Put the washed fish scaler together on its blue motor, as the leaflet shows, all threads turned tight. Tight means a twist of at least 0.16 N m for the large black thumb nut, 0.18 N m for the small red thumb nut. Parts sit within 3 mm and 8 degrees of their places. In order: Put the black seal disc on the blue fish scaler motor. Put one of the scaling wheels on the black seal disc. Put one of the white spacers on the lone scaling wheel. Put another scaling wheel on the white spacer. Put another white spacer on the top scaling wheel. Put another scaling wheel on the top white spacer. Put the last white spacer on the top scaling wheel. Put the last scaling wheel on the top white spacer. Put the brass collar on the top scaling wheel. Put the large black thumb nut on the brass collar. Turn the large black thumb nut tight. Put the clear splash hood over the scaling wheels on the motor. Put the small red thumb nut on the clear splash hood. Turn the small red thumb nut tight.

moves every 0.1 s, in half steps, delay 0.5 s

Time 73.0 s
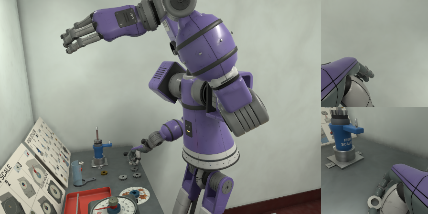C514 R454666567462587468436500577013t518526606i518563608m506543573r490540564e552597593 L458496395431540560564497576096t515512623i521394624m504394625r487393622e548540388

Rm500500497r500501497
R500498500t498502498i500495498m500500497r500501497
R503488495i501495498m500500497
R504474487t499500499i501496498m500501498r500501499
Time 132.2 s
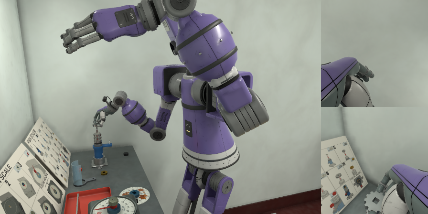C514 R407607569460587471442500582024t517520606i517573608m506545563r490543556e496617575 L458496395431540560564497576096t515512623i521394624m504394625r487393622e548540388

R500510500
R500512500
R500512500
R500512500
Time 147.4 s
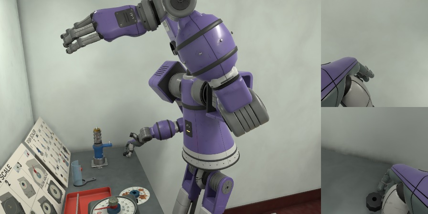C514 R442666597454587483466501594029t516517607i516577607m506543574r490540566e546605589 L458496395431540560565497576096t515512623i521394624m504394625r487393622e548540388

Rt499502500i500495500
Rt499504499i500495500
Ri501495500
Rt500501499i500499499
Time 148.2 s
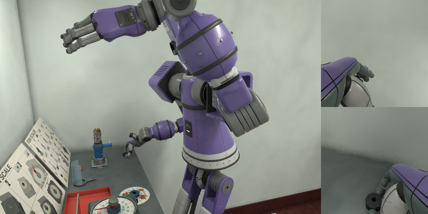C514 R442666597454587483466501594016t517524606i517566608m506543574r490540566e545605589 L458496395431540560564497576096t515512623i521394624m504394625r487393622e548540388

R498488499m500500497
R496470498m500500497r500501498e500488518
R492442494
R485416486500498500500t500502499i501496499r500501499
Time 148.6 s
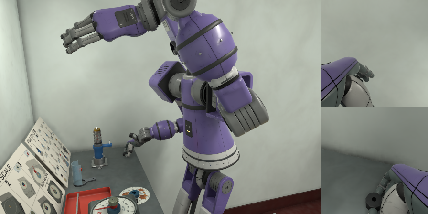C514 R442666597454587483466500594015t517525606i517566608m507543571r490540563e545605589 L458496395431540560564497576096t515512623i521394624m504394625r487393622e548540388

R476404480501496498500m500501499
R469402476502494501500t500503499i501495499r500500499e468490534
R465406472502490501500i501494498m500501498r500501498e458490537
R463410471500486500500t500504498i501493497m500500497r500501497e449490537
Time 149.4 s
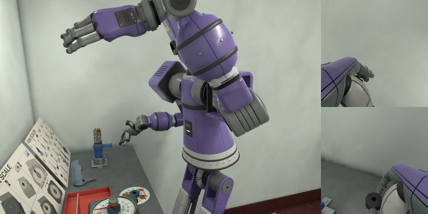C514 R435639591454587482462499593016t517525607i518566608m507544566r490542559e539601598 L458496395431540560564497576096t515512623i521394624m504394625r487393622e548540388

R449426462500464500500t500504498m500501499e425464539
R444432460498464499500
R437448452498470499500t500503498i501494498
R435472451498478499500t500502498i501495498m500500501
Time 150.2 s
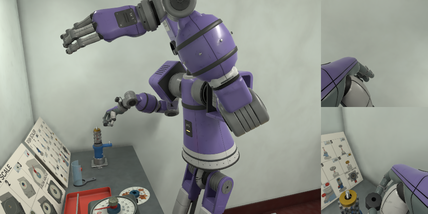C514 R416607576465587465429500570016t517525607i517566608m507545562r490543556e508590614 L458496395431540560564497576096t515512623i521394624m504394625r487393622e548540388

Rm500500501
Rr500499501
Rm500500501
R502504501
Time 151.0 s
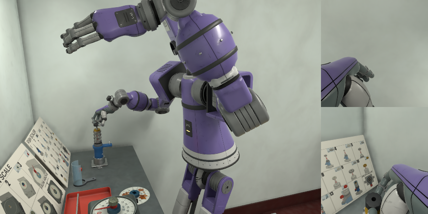C514 R408607569469587462423500564016t518525607i518566608m506544566r490542559e501589614 L458496395431540560564497576096t515512623i521394624m504394625r487393622e548540388

R500512500e504502500
R500512500
R500510500
R500508500
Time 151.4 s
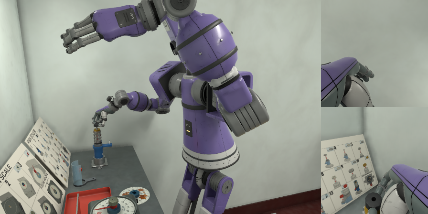C514 R408608569469587462423500564016t518525607i518566608m506544566r490541559e502588614 L458496395431540560565497576096t515512623i521394624m504394625r487393622e548540388

R500506500
R500500500t500503499i501494498
Rm500500499r500501499
hold
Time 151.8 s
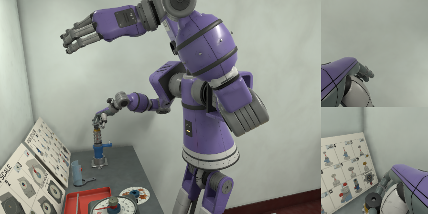C514 R408611569469587462423500564016t518525607i518566608m506544566r490541559e502589614 L458496395431540560564497576096t515512623i521394624m504394625r487393622e548540388

Rm500500498r500501499
hold
hold
Rt499501499i500495498e502512492
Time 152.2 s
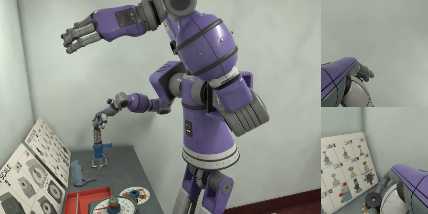C514 R408611569469587462423500564016t518525607i518566608m506544566r490542559e502589614 L458496395431540560564497576096t515512623i521394624m504394625r487393622e548540388

R500500500m500500501r500499501e508542470
Rm500500502e507562450
Re505566440
Re503562435
Re499560428
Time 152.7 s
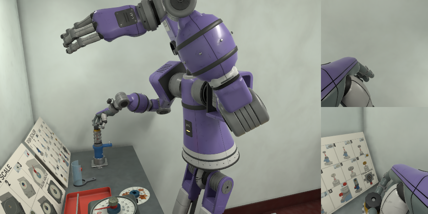C514 R408611569469587462423500564016t518525607i518566608m506544564r490543558e503590613 L458496395431540560564497576096t515512623i521394624m504394625r487393622e548540388

Re498550435
Rm500500501
Rt500502499
Rm500500499
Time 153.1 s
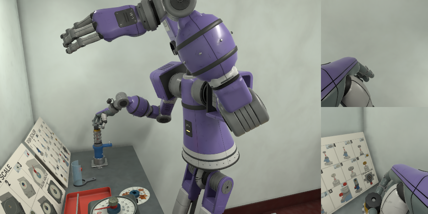C514 R408611569469587462423500564016t517525607i517566608m506544566r490542559e504603601 L458496395431540560564497576096t515512623i521394624m504394625r487393622e548540388

Rm500500499
hold
Rt500501499i501497499m500500501
Rt500500499i500499500
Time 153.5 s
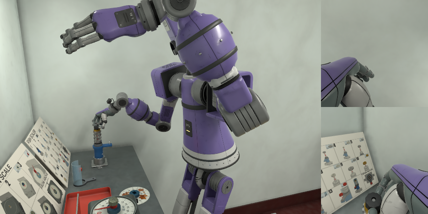C514 R408611569469587462423500564016t518525607i517566608m506544567r490542559e503609593 L458496395431540560564497576096t515512623i521394624m504394625r487393622e548540388

R500500500504496497500t500499500i500501500
R498500499512488493500t500498500i500502500
R498500499519480489500t500497500i500502500
R499500497521478488500t499497500i499503500
R497500496521478488500t499497500i499504500
R497498496521476488500
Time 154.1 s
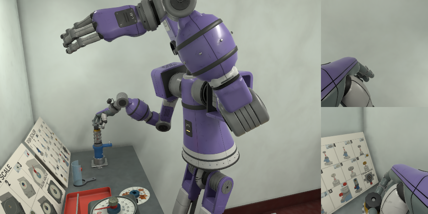C514 R408611569471589464422500562017t518524607i517567608m506544567r490542559e503609593 L458496395431540560564497576096t515512623i521394624m504394625r487393622e548540388

R497498496522476486500m500500502r500499502
R495498496521478488500t500501500m500499505r500499505
R501500494518480491500m500499505r500499505
R511500492m500500504r500500504
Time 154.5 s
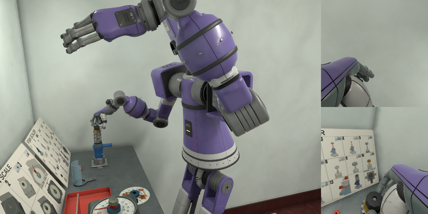C514 R408611569484595475413498549023t517520607i517571608m506544567r490542559e497603599 L458496395431540560564497576096t515512623i521394624m504394625r487393622e548540388

R520500501m500500503r500500503
R524500518
R511500532501500498500i501497499
R477500529i501496498
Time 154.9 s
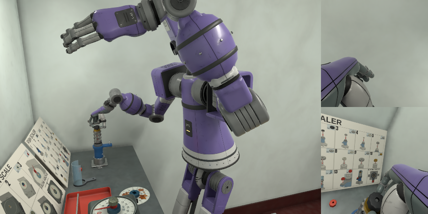C514 R408611569494599486407499536022t517521607i516572608m506543571r490541563e491597604 L458496395431540560564497576096t515512623i521394624m504394625r487393622e548540388

R458500513
R469500485
R482500464i500501501
R480500455
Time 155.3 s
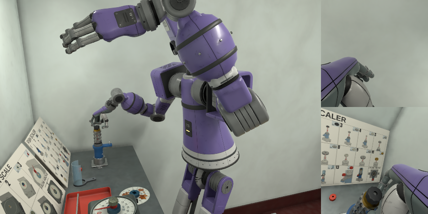C514 R411611573495599487406500534022t517521607i517573608m506543574r490541566e495598605 L458496395431540560565497576096t515512623i521394624m504394625r487393622e548540388

R488500461t505504499
R517496468t504504498
R539498488t501502499
R532500517t499500500
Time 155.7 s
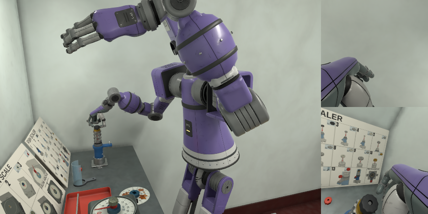C514 R406611571496599487406500534025t513518607i517572607m506543574r490541566e489596604 L458496395431540560565497576096t515512623i521394624m504394625r487393622e548540388

R520504536
R519506543t499499500i499498499
R509504540i499495499
R478500532i500494498
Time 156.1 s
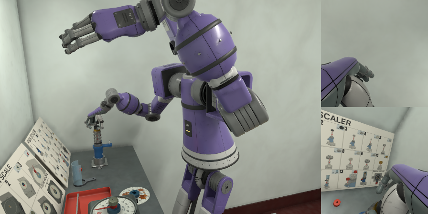C514 R408611564495599487406500535021t518522606i517573608m506543574r490541566e488597603 L457496395431540560565497576096t515512623i521394624m504394625r487393622e548540388

R459500511i500497499
R468502483i500501500e469488500
R482500464
R479500456t505501500
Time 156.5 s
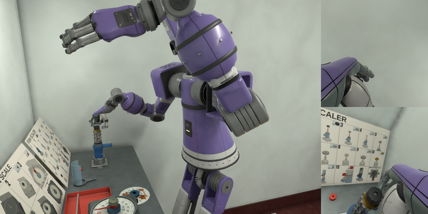C514 R411611572495599487406500534023t517521606i516574608m506543574r490541566e495598605 L457496395431540560565497576096t515512623i521394624m504394625r487393622e548540388

R486500460t506502499
R517496468t505503499
R540498486t501502499
R534500517t499500500
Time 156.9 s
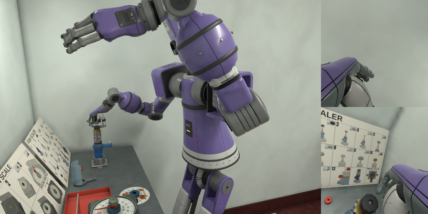C514 R406611571496599487406500534024t512519607i517573607m506543574r490541566e489595605 L458496395431540560565497576096t515512623i521394624m504394625r487393622e548540388

R520504536
R517506544
R509504540i499494499
R478500532i500494499
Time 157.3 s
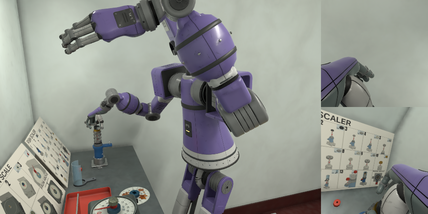C514 R409611565495599487406499534022t518522606i517573608m506543574r490541566e488596603 L458496395431540560565497576096t515512623i521394624m504394625r487393622e548540388

R459500511i500498500
R468502483
R482500464i500501500
R478500458
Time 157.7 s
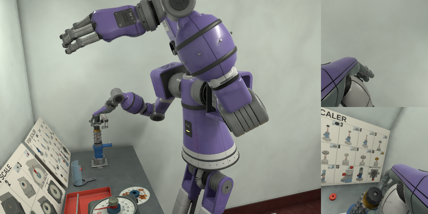C514 R411612572495599487406500534023t517521606i516574608m506543574r490541566e495597605 L457496395431540560565497576096t515512623i521394624m504394625r487393622e548540388

R485498462t504503499
R519496469t503504498
R541496480t501502499
R529496492t499500500
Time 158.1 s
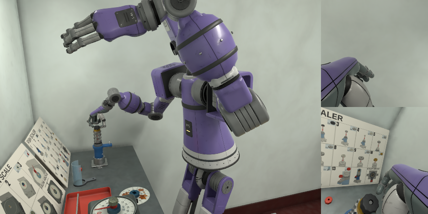C514 R406612570495599487406500534024t513519607i517572608m506543574r490541566e490596605 L458496395431540560565497576096t515512623i521394624m504394625r487393622e548540388

R508498497
hold
hold
hold
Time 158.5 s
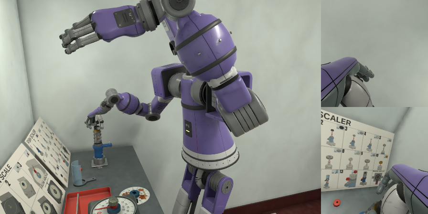C514 R408611564495599487406500535021t518522606i517572608m506543574r490541566e488597603 L457496395431540560565497576096t515512623i521394624m504394625r487393622e548540388

R504502520
R509504537e530496517
R518506546
R521506544
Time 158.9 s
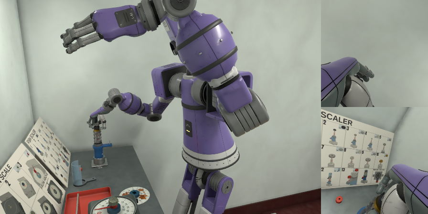C514 R409611563495599487406500535022t516521606i517573608m506543574r490541566e489597603 L457496395431540560564497576096t515512623i521394624m504394625r487393622e548540388

R494504535i499495499
R461500521
R461500494i500499500
R477502469500500500500i500501500
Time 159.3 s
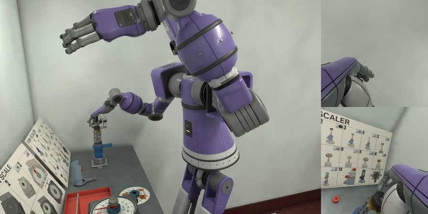C514 R411611570495599487406500534023t516521606i517576608m506543574r490541566e493596605 L457496395431540560565497576096t515512623i521394624m504394625r487393622e548540388

R483502456t503501500
R480502455t507501500
R502498463t506502499
R534496476t504503499
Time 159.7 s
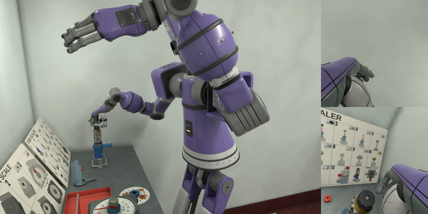C514 R406611573495599487406500534023t513520606i517572607m506543574r490541566e491595606 L458496395431540560564497576096t515512623i521394624m504394625r487393622e548540388

R539498506t500501500
R525504532
R518506542t498499500
R518506542i500495499
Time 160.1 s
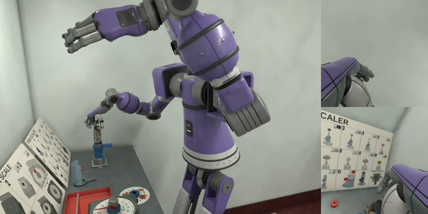C514 R405611565495599487406500534023t517521606i517573607m506543574r490541566e487595604 L458496395431540560564497576096t515512623i521394624m504394625r487393622e548540388

R492504534
R463500522i500495499
R462500495i500499500e468486502
R477500469i500501500
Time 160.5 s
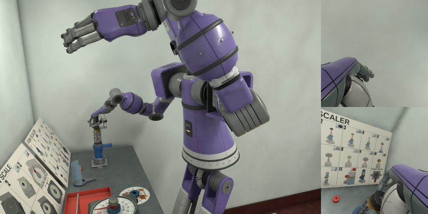C514 R410611569495599487406499534024t517522606i517577608m506543574r490541566e493596605 L458496395431540560564497576096t515512623i521394624m504394625r487393622e548540388

R482500458
R479502456t506502500
R504498464t506503499
R535496477t503503499
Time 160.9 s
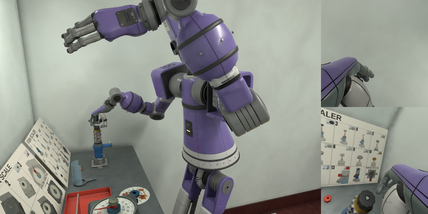C514 R406612573496599487406500534023t512520606i517571607m506543574r490541566e492595606 L458496395431540560565497576096t515512623i521394624m504394625r487393622e548540388

R538500505t500501500i500500501
R523504531
R518506542t498499500
R518506542i499496499
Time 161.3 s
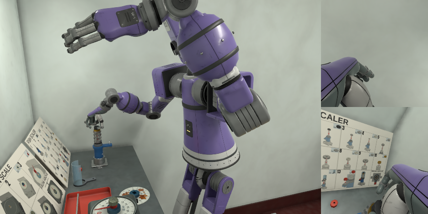C514 R405611565495599487406500534022t517521606i517573607m506543574r490541566e487594604 L458496395431540560564497576096t515512623i521394624m504394625r487393622e548540388

R492504534i499495499
R462500524i500495498
R462500495i500499499
R479500470i500501500
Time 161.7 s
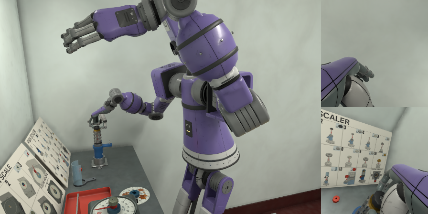C514 R410611569494599487406499534024t517522606i517577609m506543574r490541566e493596606 L458496395431540560564497576096t515512623i521394624m504394625r487393622e548540388

R483500456
R479502456t507502500
R503498466e488498497
R535496477t504503499e516502503
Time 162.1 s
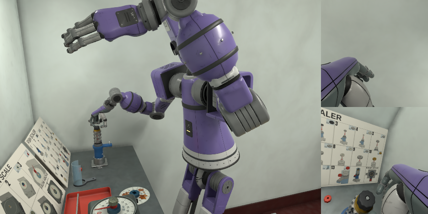C514 R406612573496599487406500534022t514520606i517571607m506543574r490541566e491595606 L458496395431540560564497576096t515512623i521394624m504394625r487393622e548540388

R539498506t500501500
R523502531t499500500
R518508542t498499500
R518508542i500495499
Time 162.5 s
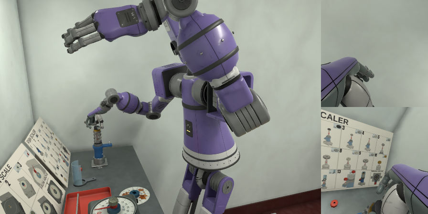C514 R405612565495599487406500534022t517521606i517573607m506543574r490541566e487594605 L457496395431540560564497576096t515512623i521394624m504394625r487393622e548540388

R494506535
R463500522i500495499
R458498495i500499500
R475500470i500501500
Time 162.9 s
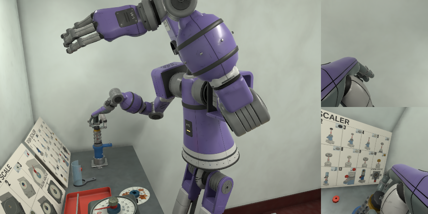C514 R411612570495599487406500534024t517521606i517576608m506543574r490541566e493595606 L457496395431540560564497576096t515512623i521394624m504394625r487393622e549540388

R480500459
R477502456t507502500i500501501
R505500462t507504499
R540496473
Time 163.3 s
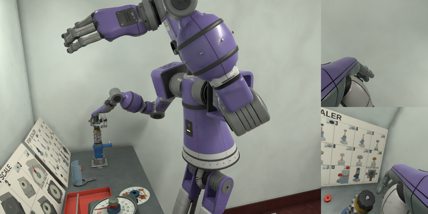C514 R406612573496599487406500534023t514520606i517571607m506543574r490541566e491594607 L458496395431540560564497576096t515512623i521394624m504394625r487393622e549540388

R543496485t501501500
Rt498500500
Rt498499500
hold
